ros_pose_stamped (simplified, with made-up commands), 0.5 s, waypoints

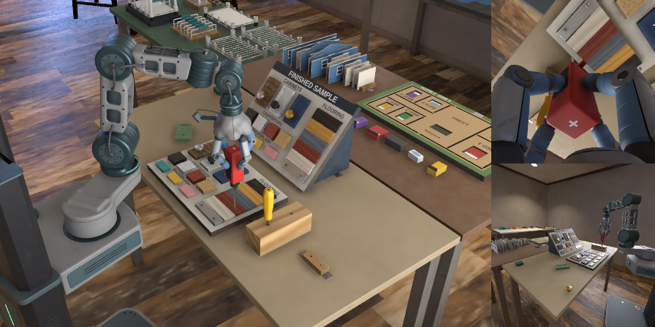R 422 -202 240, 1 -2 -100, 98 -21 2, 35, tips 0 -27 156, 27 0 156, 0 27 157, -27 0 156. Base. Camera -487 -1103 1137, 59 56 -58, 68 -73 -1
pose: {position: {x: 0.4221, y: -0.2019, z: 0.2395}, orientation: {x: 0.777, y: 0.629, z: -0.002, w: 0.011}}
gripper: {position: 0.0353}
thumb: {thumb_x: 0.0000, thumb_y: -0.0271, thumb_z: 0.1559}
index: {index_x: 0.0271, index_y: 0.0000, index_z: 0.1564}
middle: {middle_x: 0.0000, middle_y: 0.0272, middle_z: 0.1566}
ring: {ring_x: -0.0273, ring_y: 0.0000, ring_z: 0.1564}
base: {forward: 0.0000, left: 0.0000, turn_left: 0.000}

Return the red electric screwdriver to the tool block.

pose: {position: {x: 0.5018, y: -0.2990, z: 0.2606}, orientation: {x: 0.778, y: 0.628, z: 0.000, w: 0.014}}
gripper: {position: 0.0203}
thumb: {thumb_x: 0.0000, thumb_y: -0.0054, thumb_z: 0.1451}
index: {index_x: -0.0058, index_y: 0.0000, index_z: 0.1365}
middle: {middle_x: 0.0000, middle_y: -0.0068, middle_z: 0.1367}
ring: {ring_x: 0.0055, ring_y: 0.0000, ring_z: 0.1365}
